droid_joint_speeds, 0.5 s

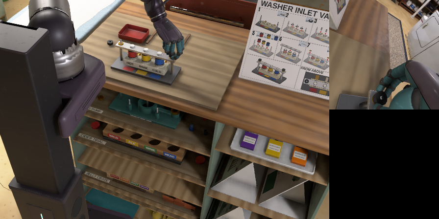R joints -31 79 -64 94 -142 -50 -98, 485 -200 1000, -1 0 -100, -44 -90 0, 17, tips 15 29 124, 24 61 125, 6 60 125, -10 40 64, -21 39 58. Torso joints 881. Base. Camera -692 -507 1856, 70 20 -68, 29 -96 3

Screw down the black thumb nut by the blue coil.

[0.37, 0.16, -0.09, -0.59, 0.15, -1.07, 1.11, 0.99, 0.002, 0.015, -0.006, -0.002, -0.009, -0.002, 0.000, -0.009, -0.004, 0.000, 0.000, -0.008, 0.000, 0.000, -0.005, 0.000, 0.000, 0.000, 0.000]
